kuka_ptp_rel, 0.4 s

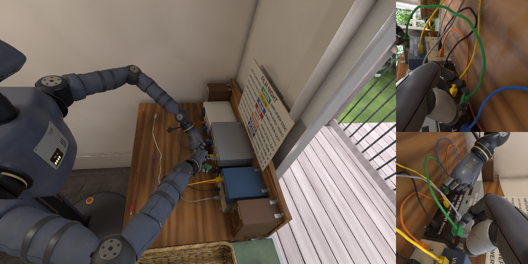R joints 92 26 -108 87 72 -21 -28, 651 9 139, 65 4 -76, -2 100 4, 7, tips 14 30 124, 15 61 126, 7 45 64, -10 43 57, -22 41 52. L joints 81 42 -110 77 125 -17 -98, 671 175 34, 64 1 -77, 1 100 2, 2, tips 7 -35 122, 23 -60 125, 7 -45 62, -10 -43 56, -22 -42 51. Torso joints 678. Base. Camera 501 -439 870, 14 66 -74, 99 -12 9

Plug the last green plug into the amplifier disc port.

R: PTP_REL {A1 -0.01, A2 0.04, A3 0.02, A4 0.07, A5 -0.11, A6 -0.01, A7 0.08}
R: GRIP(0.0)
L: PTP_REL {A1 -0.90, A2 -0.69, A3 2.56, A4 -2.37, A5 0.57, A6 -2.89, A7 -2.43}
L: GRIP(0.0)
L: SET_thumb({thumb_x -3.6, thumb_y 4.4, thumb_z 1.7})
L: SET_index({index_x 0.0, index_y -2.2, index_z 1.1})
